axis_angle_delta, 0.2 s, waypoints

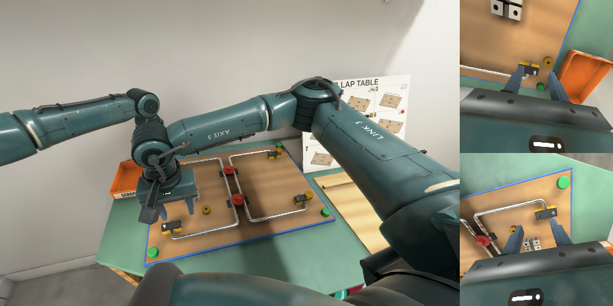R 368 19 73, -1 0 -100, 10 100 0, 54. L 551 41 69, 0 -1 -100, 10 99 -1, 49. Base. Head -19 41. Camera 109 -27 467, 71 -24 -66, -32 -95 0

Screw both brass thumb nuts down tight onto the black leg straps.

right position: 1.4 -6.3 -0.2; rotation: -0.06 1.00 -0.01 0.1; gripper: 3.8
left position: -1.3 2.6 0.3; gripper: 3.8
base: 0.0 0.0 0.0
